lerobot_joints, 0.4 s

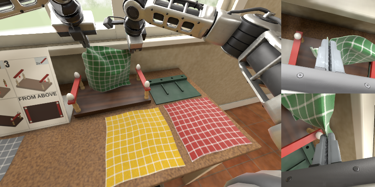R joints 100 31 -84 87 66 -82 -30, 606 -141 222, 60 -4 -80, 80 -5 60, 3. L joints 109 15 -90 73 75 -78 56, 616 39 263, 60 -4 -80, -6 -100 0, 2. Torso joints 308. Base. Head -18 42. Camera 120 -26 408, 71 -23 -67, -31 -95 0
{"right_j1.pos": 100.1, "right_j2.pos": 31.0, "right_j3.pos": -84.3, "right_j4.pos": 86.8, "right_j5.pos": 66.2, "right_j6.pos": -82.3, "right_j7.pos": -30.3, "right_grip.pos": 2, "left_j1.pos": 108.5, "left_j2.pos": 14.9, "left_j3.pos": -89.9, "left_j4.pos": 72.6, "left_j5.pos": 75.2, "left_j6.pos": -78.3, "left_j7.pos": 56.4, "left_grip.pos": 2, "t1.pos": 308.4, "forward.pos": 0.0, "left.pos": 0.0, "turn_left.pos": 0.0, "pan.pos": -18.0, "tilt.pos": 42.1}

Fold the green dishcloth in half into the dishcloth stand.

{"right_j1.pos": 98.3, "right_j2.pos": 32.9, "right_j3.pos": -84.2, "right_j4.pos": 91.9, "right_j5.pos": 69.1, "right_j6.pos": -85.4, "right_j7.pos": -27.8, "right_grip.pos": 5, "left_j1.pos": 107.3, "left_j2.pos": 17.2, "left_j3.pos": -90.1, "left_j4.pos": 78.9, "left_j5.pos": 77.6, "left_j6.pos": -81.4, "left_j7.pos": 59.5, "left_grip.pos": 0, "t1.pos": 308.3, "forward.pos": 0.0, "left.pos": 0.0, "turn_left.pos": 0.0, "pan.pos": -18.0, "tilt.pos": 42.0}
